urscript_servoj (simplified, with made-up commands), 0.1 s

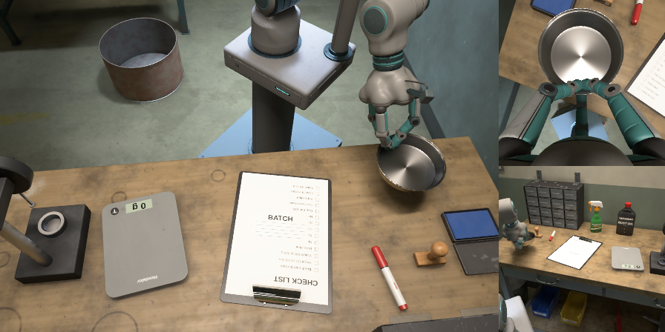R joints -76 -14 24 113 -8 31 134, 238 497 1000, 18 42 -89, 62 -75 -23, 0, tips 0 -8 177, 7 3 179, -11 5 178. Camera 850 589 1695, -42 -36 -83, -64 77 -1
servoj([-1.3193, -0.2503, 0.4121, 1.9644, -0.1342, 0.5464, 2.3468])
rq_move(255)
set_thumb([0.000, -0.008, 0.177])
set_index([0.007, 0.003, 0.179])
set_middle([-0.011, 0.005, 0.178])

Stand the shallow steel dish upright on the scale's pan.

servoj([-1.2384, -0.2704, 0.4002, 1.9724, -0.0776, 0.5606, 2.2477])
rq_move(206)
set_thumb([0.000, 0.020, 0.157])
set_index([-0.031, -0.018, 0.142])
set_middle([0.024, -0.013, 0.148])
